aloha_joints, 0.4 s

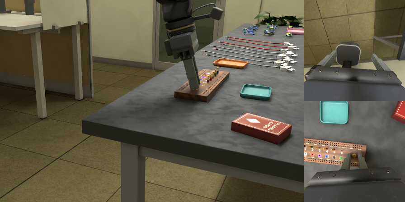R joints 19 60 -22 53 -14 46 48, 597 -539 835, 11 -27 -96, -92 -38 0, 22. L joints -45 49 -9 83 -10 61 45, 437 -89 986, 0 0 -100, 0 -100 0, 110. Torso joints 539. Camera -120 -908 1065, 78 53 -33, 57 -82 2
[-0.792, 0.862, -0.152, 1.443, -0.177, 1.073, 0.781, 1.00, 0.330, 1.052, -0.377, 0.932, -0.238, 0.798, 0.835, 0.20, 0.539]

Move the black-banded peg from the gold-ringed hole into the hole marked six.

[-0.792, 0.862, -0.152, 1.443, -0.177, 1.073, 0.781, 1.00, 0.335, 1.059, -0.375, 0.920, -0.237, 0.804, 0.832, 0.00, 0.539]
